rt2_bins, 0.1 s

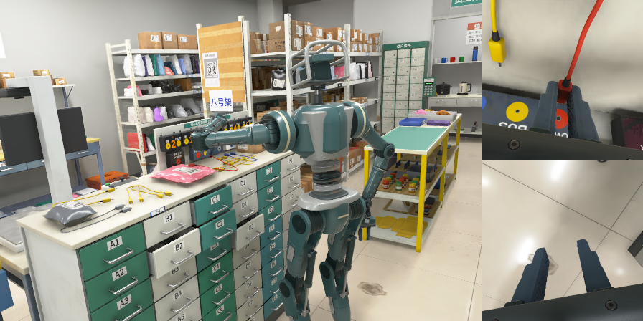R 93 -379 584, -1 -1 -100, 44 90 -1, 34. L 547 308 1096, 42 19 -89, -39 92 1, 13. Base. Camera -1167 1065 1515, 85 -47 -24, -50 -87 -6

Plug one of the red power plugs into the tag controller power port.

0 128 128 128 128 128 128 177 129 129 127 128 128 128 255 128 128 128
